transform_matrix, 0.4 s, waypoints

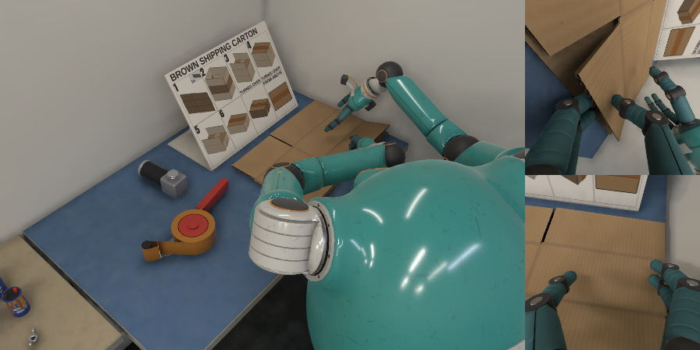R 668 -153 883, 42 39 -82, 71 -70 3, 104, tips 0 -61 146, 12 61 147, -12 60 147. L 529 -149 856, 81 -1 -59, 59 14 80, 0, tips 0 6 144, 12 -9 146, -12 -9 146. Base. Camera -433 412 1786, 70 -21 -69, -28 -96 0
right matrix: 0.564 0.709 0.423 0.668 0.593 -0.705 0.390 -0.153 0.575 0.031 -0.818 0.883; gripper: 0.104; thumb: 0.000 -0.061 0.146; index: 0.012 0.061 0.147; middle: -0.012 0.060 0.147
left matrix: -0.069 0.587 0.807 0.529 0.991 0.137 -0.015 -0.149 -0.119 0.798 -0.591 0.856; gripper: 0.000; thumb: 0.000 0.006 0.144; index: 0.012 -0.009 0.146; middle: -0.012 -0.009 0.146
base: 0.000 0.000 0.000

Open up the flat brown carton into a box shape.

right matrix: 0.164 0.791 0.589 0.610 0.706 -0.511 0.490 -0.193 0.689 0.335 -0.642 0.948; gripper: 0.094; thumb: 0.000 -0.054 0.146; index: 0.012 0.052 0.148; middle: -0.012 0.054 0.148
left matrix: -0.069 0.589 0.805 0.506 0.991 0.136 -0.015 -0.158 -0.118 0.797 -0.593 0.856; gripper: 0.001; thumb: 0.000 -0.016 0.130; index: 0.012 0.013 0.135; middle: -0.012 0.011 0.136
base: 0.000 -0.001 0.000
